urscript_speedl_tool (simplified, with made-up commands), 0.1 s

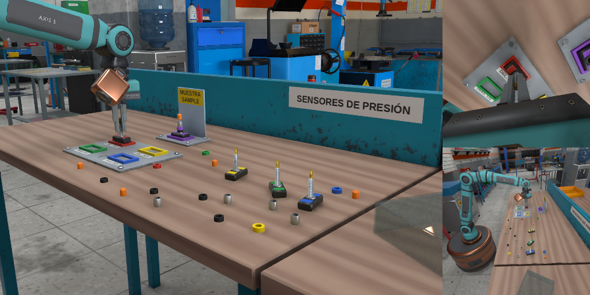R -274 243 1188, 1 100 1, 95 -1 32, 7. Camera 296, -1 25 97, 100 2 0

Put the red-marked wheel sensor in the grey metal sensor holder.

speedl(in_tool([-0.001, 0.000, 0.000, 0.00, 0.00, 0.00]), a=5)
rq_move(254)
